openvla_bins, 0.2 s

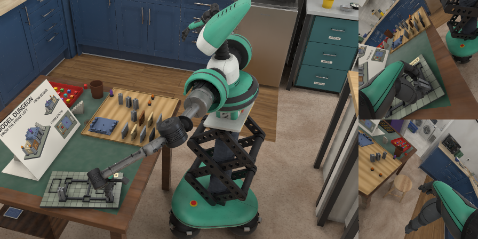R 82 -461 2088, -5 78 63, -97 -18 14, 96, tips 15 -12 123, 21 106 124, 4 106 125, -13 107 122, -28 104 102. L -297 304 1502, -5 78 62, 0 62 -78, 24, tips 15 -27 124, 24 -66 125, 6 -66 125, -10 -43 56, -22 -42 51. Base. Camera 1255, 4 -78 -62

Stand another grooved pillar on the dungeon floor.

128 128 128 128 128 128 255 128 128 128 128 128 128 128 128 128 128 128 128 128 128 128 128 128 128 128 128 128 89 128 131 128 128 126 128 128 123 128 128 128 129 128 128 130 128 128 128
